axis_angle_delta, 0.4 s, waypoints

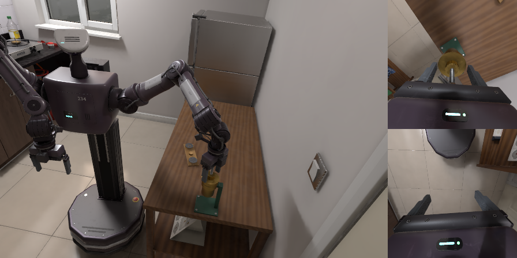R 375 -12 149, 0 0 -100, 0 100 0, 110. L 367 634 202, 0 0 -100, -74 67 0, 76. Base. Camera 1046 515 872, -83 3 -56, -3 99 10

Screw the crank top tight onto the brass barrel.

left position: 0.0 0.1 0.0; rotation: 0.01 0.00 1.00 29.5; gripper: 3.6
base: 0.0 0.0 0.0
